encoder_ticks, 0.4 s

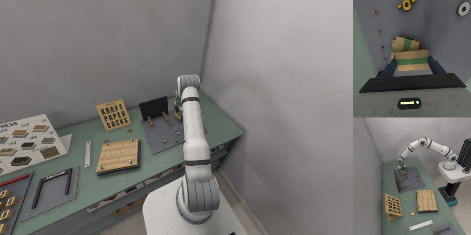R joints 20 56 78 0 46 -117, 665 -222 915, 0 0 -100, -99 -12 0, 83. Torso joints 611. Base. Camera -2 116 1644, 64 -29 -71, -42 -91 0
2278,2691,2935,2049,2569,717,83,611,0,0,2048

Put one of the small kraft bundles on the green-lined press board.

2247,2631,2995,2049,2566,844,77,611,0,0,2048
